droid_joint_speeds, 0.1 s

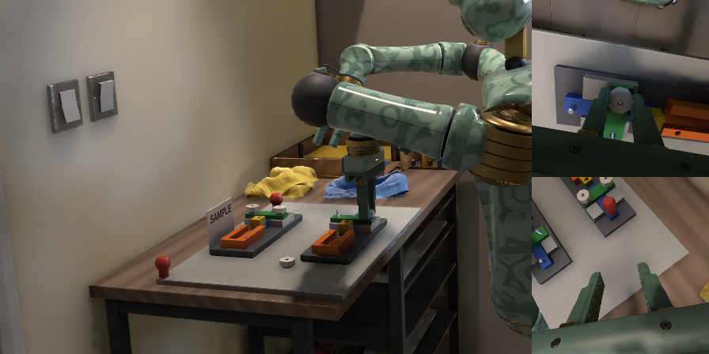R joints 125 61 -106 95 -80 74 -57, 574 -258 1019, 25 52 -82, 91 -42 1, 42. L joints 119 4 -103 101 -103 90 -117, 415 -45 917, -1 0 -100, 6 100 0, 26. Torso joints 231. Base. Camera -116 1630 1394, 40 -89 -22, -92 -39 -7

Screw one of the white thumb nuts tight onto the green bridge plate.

[0.00, 0.00, 0.00, 0.00, 0.00, 0.00, 0.00, 0.62, 0.00, 0.00, 0.00, 0.00, 0.00, 0.00, 0.00, 0.83, 0.000, 0.000, 0.000, 0.00]
